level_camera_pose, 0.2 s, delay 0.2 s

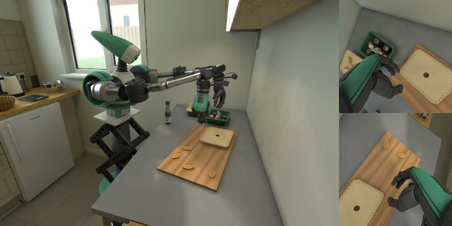R 183 345 816, 24 88 41, -44 47 -76, 32, tips 15 23 124, 24 70 126, 6 70 125, -10 40 66, -21 39 60. L 298 346 1018, -34 88 -34, -62 -48 -62, 32, tips 14 -23 124, 24 -70 125, 6 -70 125, -10 -40 66, -21 -39 60. Base. Camera 540, 0 36 93, 100 0 0
R546586454524588541456547424032t500500500i500500500m500500500r500500500l500500500 L575586505466588466438452438032t500500500i500500500m500500500r500500500l500500500 B500500500

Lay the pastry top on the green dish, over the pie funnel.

R546586454524588541456548424031r500501500 L573586500465588467436452440032 B500503514
